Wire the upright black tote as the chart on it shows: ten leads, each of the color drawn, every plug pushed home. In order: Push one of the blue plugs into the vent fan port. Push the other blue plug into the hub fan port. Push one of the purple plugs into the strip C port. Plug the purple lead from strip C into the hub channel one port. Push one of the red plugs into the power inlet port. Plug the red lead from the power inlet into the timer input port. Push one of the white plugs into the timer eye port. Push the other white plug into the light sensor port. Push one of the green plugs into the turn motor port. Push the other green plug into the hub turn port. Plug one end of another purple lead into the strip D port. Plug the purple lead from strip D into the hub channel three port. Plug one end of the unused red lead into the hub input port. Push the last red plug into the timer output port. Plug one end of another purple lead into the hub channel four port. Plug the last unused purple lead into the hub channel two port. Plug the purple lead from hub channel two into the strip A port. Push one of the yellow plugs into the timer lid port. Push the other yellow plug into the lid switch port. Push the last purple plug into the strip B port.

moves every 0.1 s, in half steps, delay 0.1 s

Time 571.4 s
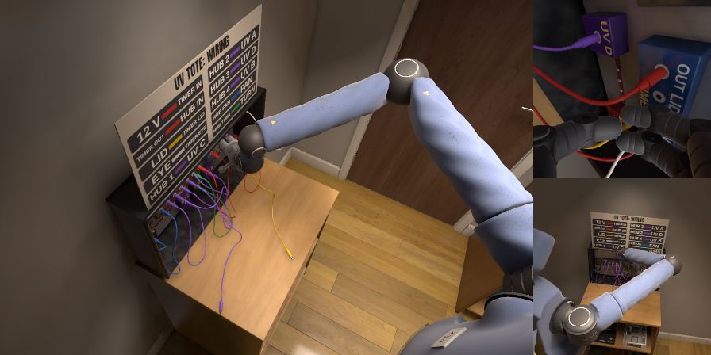C552 R480742464470566568448428547000t500488658i515508659m485505660e598635439

R493496498500502502500
R489496499499502504500
R489496499
R492496500
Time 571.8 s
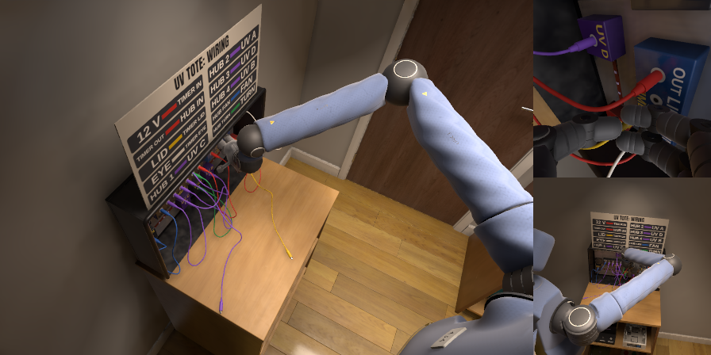C552 R478742464469566568450428548000t500488658i515508659m485505660e597635438

R492496500
R494496501
R494496501
R492496500
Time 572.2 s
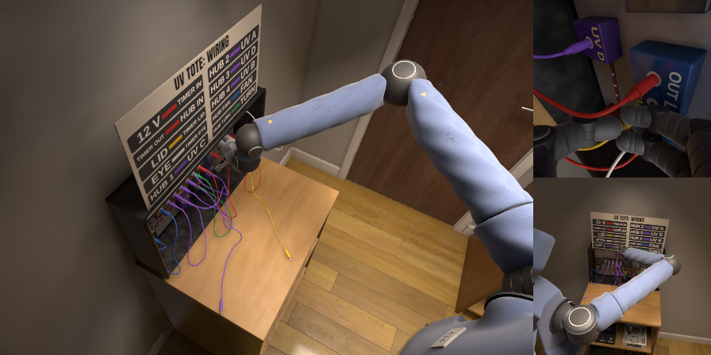C552 R477742465469566568450428548000t500488658i515507659m485504660e596636438

R501496496
hold
hold
hold
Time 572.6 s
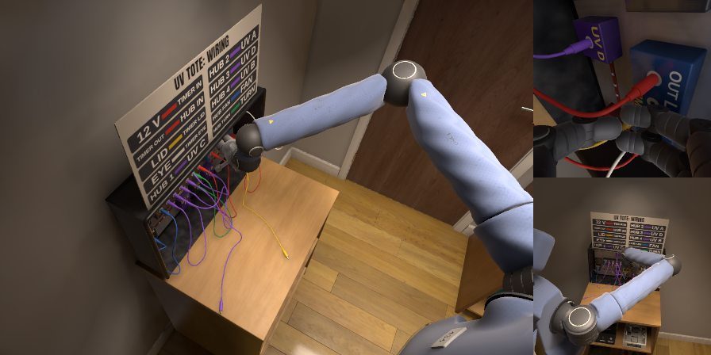C552 R477742465469566568450428548000t500488658i515507659m485504660e597636438

hold
hold
R492490494500502500500
R487484489
